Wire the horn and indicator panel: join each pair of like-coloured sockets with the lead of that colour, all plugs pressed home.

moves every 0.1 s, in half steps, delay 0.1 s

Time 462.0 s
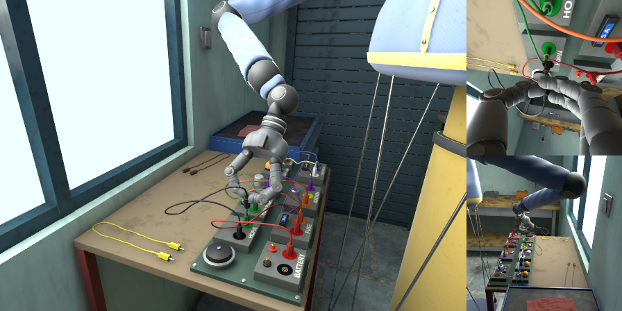C521 R511585391461579452587514453000t500490658i515500657m485518662e499482534

R532506454486514509500e532586479
R530508455487514510500e528588465
R531510453489514510500
R529512453492512510500e542608443
R529514453492512510500e563624442
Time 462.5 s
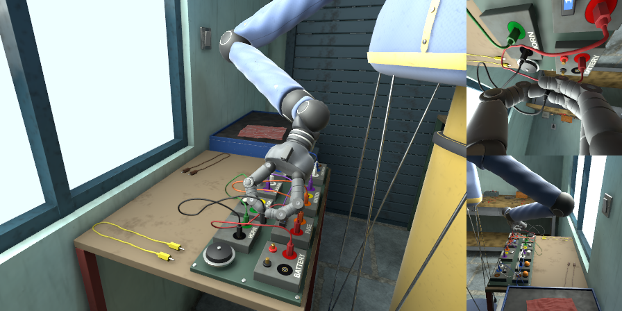C521 R519586378450570449580514441000t500490658i515500657m485518662e507507522

R530516455492514510500t500519487m500475484e573626433
R532522454494514511500
R536538450496512511500t500520485m500477487
R534540454497510508500
R520528471e545552464
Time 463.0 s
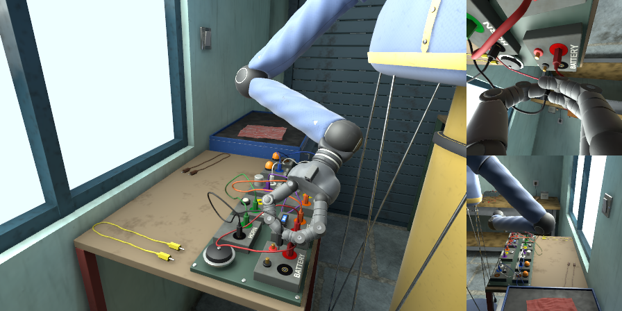C521 R526592367441565451573516433000t500490658i515499657m485518662e520530506

R507514490e533528500
R502508499t500518487i500491494m500478488e528518513
Rt500516489i500492495m500480490e521510512
hold
Rt500513491i500495496m500482491
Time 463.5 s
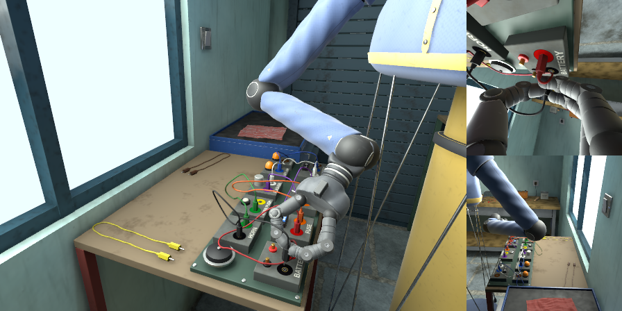C521 R528596364439563452571517431000t500491658i515499657m485518662e529539503

Rt500510493i500497498m500485493
Rt500510494i500498499m500486494
hold
hold
R504498498e490492498
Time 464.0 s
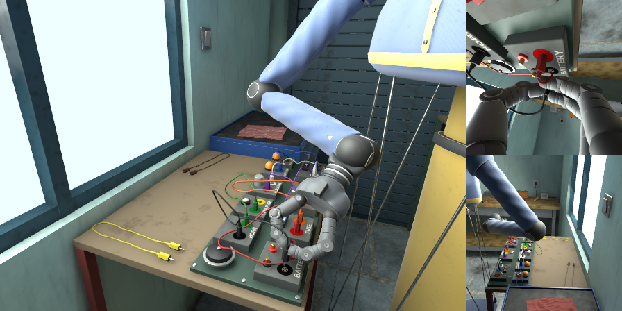C521 R528596364439563452571517431000t500490659i515500658m485518662e529539503

Re470480483
Re453470471
Re446464465
Re448464464
Ri500497498m500486493e451464461
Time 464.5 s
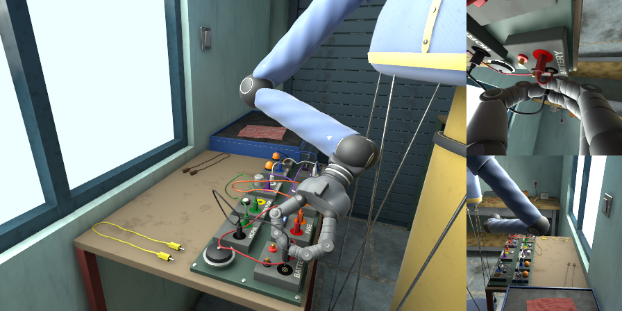C521 R528596364439563452571517432000t500490659i515500658m485518662e518532495

R502500499e452462458
Rt500512492i500496497m500485492e455464455
Rt500511493i500497498m500486493e463468462
R502498499t500512492i500496497m500485492
Rt500511493i500497498m500486493
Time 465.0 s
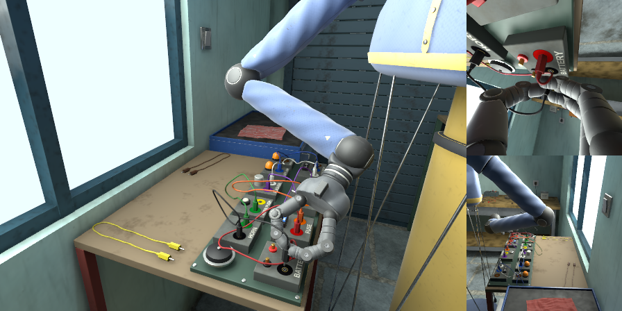C521 R528596364439563452571516431000t500490659i515500658m485518662e508525486

hold
hold
R503498497504500498500
R504498494512498492500e495488527
R505500496516496488500e501488555
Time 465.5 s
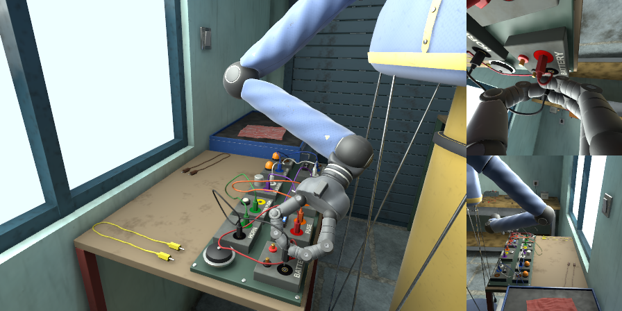C521 R528596364439564453571517432000t500490659i515500658m485518662e508525485

R504502500512496492500i500496497m500485492e511498557
R504504500t500514491i500494496m500483492e521512545
R504504500t500511493i500497498m500486493e527518540
R505502497e527520534
R505502497e525518530
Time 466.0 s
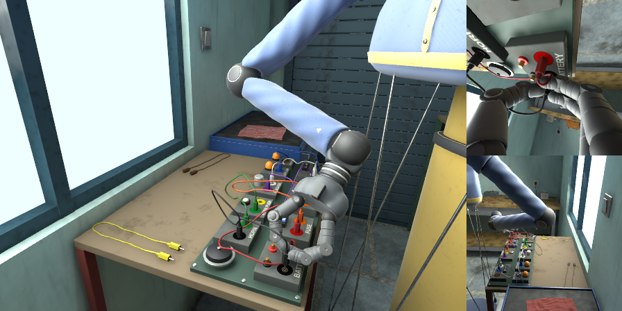C521 R528598364444571457574518435000t500490659i515500658m485518662e513527495

R504502498e524518528
R502502499e525516526
R504502498e523516522
R504502498
R504504498t500512492i500496497m500485492
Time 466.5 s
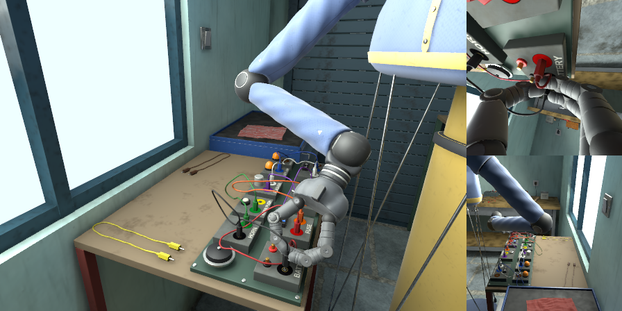C521 R528599364444571457574518435000t500490659i515500658m485518662e519531499

R504504498t500514491i500494496m500483491
R504498498t500516489i500492495m500481490
Rt500518487i500491494m500479489
hold
hold
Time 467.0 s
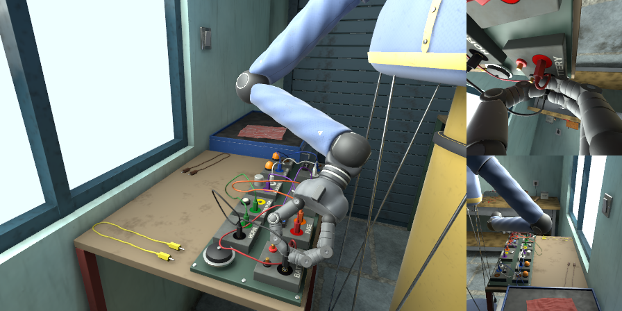C521 R528599364444571457574518435000t500490659i515500658m485518662e519532499

hold
hold
Rt500517488m500480489
R504498498497500499500t500514491i500494496m500482491
R504500500t500510493i500497498m500485493
R504500500
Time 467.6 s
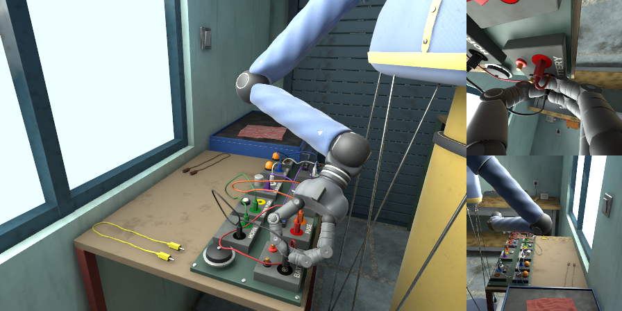C521 R528599364444571456573517434000t500490659i515500658m485518662e519532501

Rt500512492i500496497m500484492
R503502497t500514490i500494496m500482491
Rt500516489i500492495m500481490
Rt500518487i500490493m500479488
R504502498t500520485i500489492m500477487
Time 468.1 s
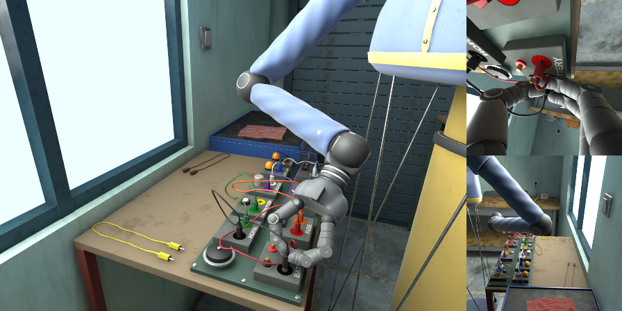C521 R528599364444571456574517435000t500490659i515499658m485518662e519532501

Rt500521484i500488492m500476486
R504504498
hold
R504506498
hold
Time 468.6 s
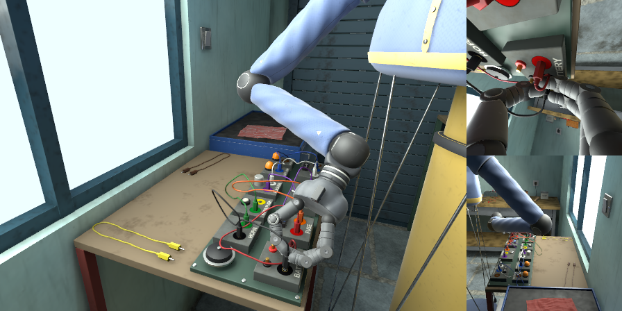C521 R528600364444570456574517435000t500490659i515498657m485518662e520532501

R504496498
hold
hold
hold
hold
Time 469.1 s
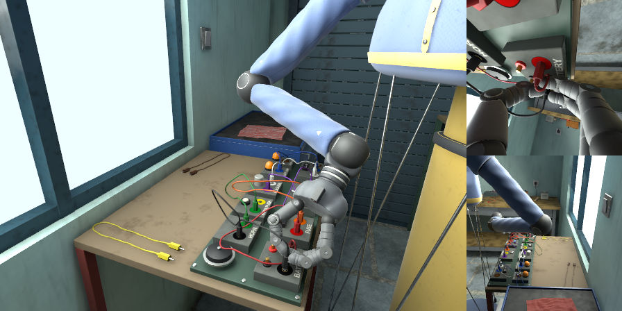C521 R528600364445571456574517435000t500491659i515498658m485518663e520532501

hold
R504498498
R503502497
R503504497501500497500
R504506498503500497500t500520485i500490492m500477487
R504506498503500497500t500521484i500489492m500476486
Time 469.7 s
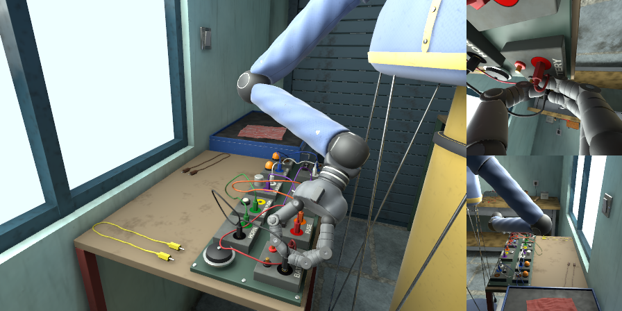C521 R528600364445572457574517435000t500491659i515498657m485518662e520532502

R504506498503500497500
R504508500503500497500
R504510500505500496500
R504510500505500496500
R504508498505500496500
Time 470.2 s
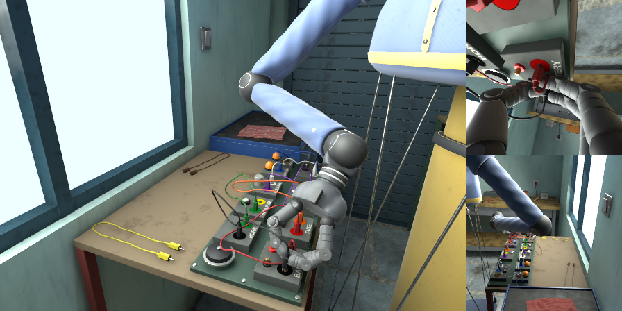C521 R528601364448575459574516435000t500490659i515498657m485518662e522533505

R504508500
hold
hold
hold
R501506497502498499500
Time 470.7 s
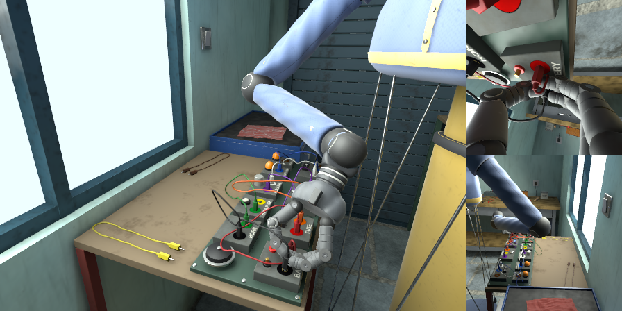C521 R529602364449576460574516435000t500490659i515498657m485518662e524533507

R501510497504498498500
R503512497504498498500
R503514497
R504512498502500499500
R502510499502500499500
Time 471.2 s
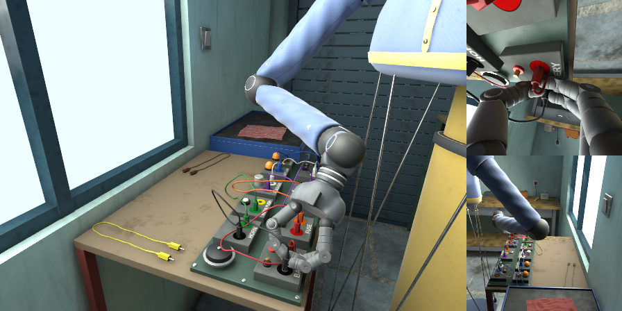C521 R529602364450578461575516436000t500490659i515498657m485518662e527535510

hold
hold
R504508500m500477488
R504504500t500517487i500494494m500479489
R504502500t500505494i500507499m500490494
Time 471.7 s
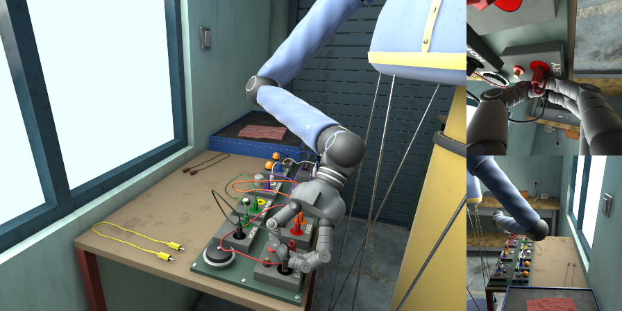C521 R529602364451578461575516436000t500490659i515498657m485518662e528536510

R505500497500500500500t500492499i500516502m500499498
R507496492502500495500t500489500i500517502m500502498
R504492494506500489500t500489500i500521504m500504499e594550540
R504492494508498488500t500494501i500519504m500503500e617562534
R502494495507498490500i500516504e622564516
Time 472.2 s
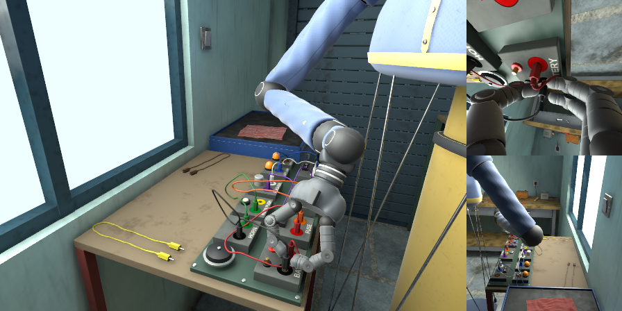C521 R529601363456582464576513436016t500479658i515515658m485519660e537541514

R501496497505500491500t500501500i500512503
R499494494505500491500t500501500i500501501
R499494494506500493500i500494500
R499494498506502493500i500493499
R496492495506502493500i500495499
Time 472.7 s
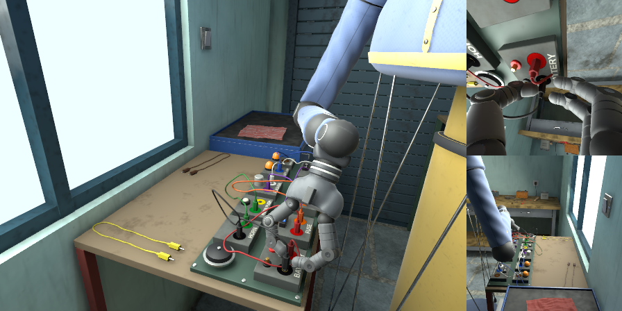C521 R529600363465588469578509438020t500479659i515522661m485519660e580562508

R500496496506502493500
R498494496507502492500
R497492497509502487500i500499500
R499490494510502484500
R500490491513502485500e568510396
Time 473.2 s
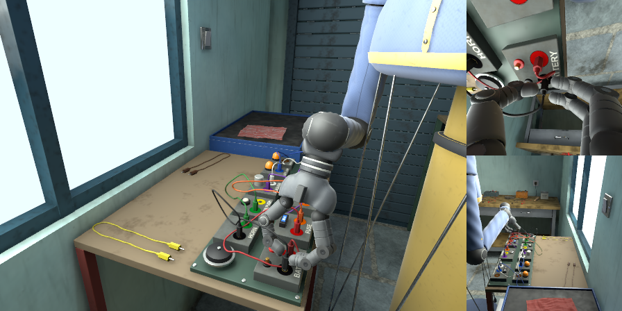C521 R529600363476594475578503437018t500479659i515520660m485519660e616571482

R497490493513500485500e528504419
R496490495512500483500e512502426
R498486492515502480500e497500413
R497482488519502474500e483496397
R499486489515502480500
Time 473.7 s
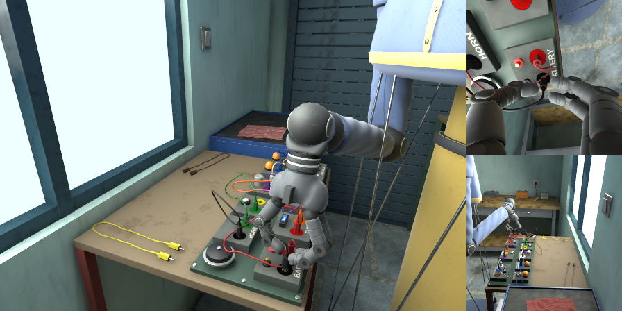C521 R529597362496599487578495437018t500479659i515520660m485519660e622571455

R501492493507500492500
R501496497504500498500
hold
hold
hold
